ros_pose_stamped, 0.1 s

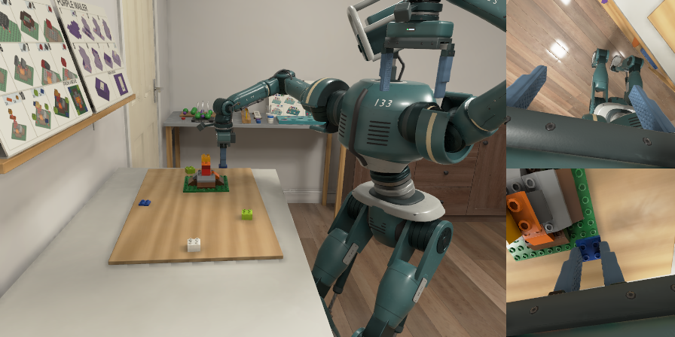R 265 -519 878, 0 0 -100, -49 -87 0, 24. L 325 273 1236, 0 0 -100, 0 -100 0, 110. Base. Camera 1038 750 1310, -56 -78 -29, -82 58 3
right_pose: {position: {x: 0.2651, y: -0.5193, z: 0.8785}, orientation: {x: 0.968, y: -0.251, z: 0.001, w: 0.002}}
right_gripper: {position: 0.0244}
left_pose: {position: {x: 0.3252, y: 0.2730, z: 1.2360}, orientation: {x: 1.000, y: 0.000, z: 0.000, w: 0.000}}
left_gripper: {position: 0.1100}
base: {forward: 0.0000, left: 0.0000, turn_left: 0.000}

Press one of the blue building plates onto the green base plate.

right_pose: {position: {x: 0.2651, y: -0.5189, z: 0.8587}, orientation: {x: 0.968, y: -0.250, z: 0.002, w: 0.002}}
right_gripper: {position: 0.0114}
left_pose: {position: {x: 0.3252, y: 0.2728, z: 1.2361}, orientation: {x: 1.000, y: 0.000, z: 0.000, w: 0.000}}
